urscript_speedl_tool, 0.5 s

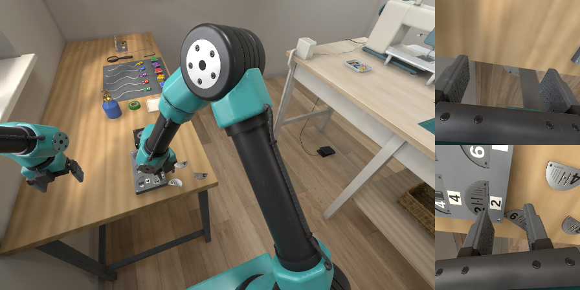R -204 647 451, -4 100 5, 77 0 64, 42. L -495 550 349, 0 100 0, 93 0 36, 94. Camera 700, 0 74 67, 100 0 0

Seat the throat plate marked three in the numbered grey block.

speedl(in_tool([-0.117, 0.164, 0.003, 0.06, -0.10, -1.36]), a=5) # right
rq_move(141) # right
speedl(in_tool([0.000, 0.000, 0.000, 0.00, 0.00, 0.00]), a=5) # left
rq_move(0) # left
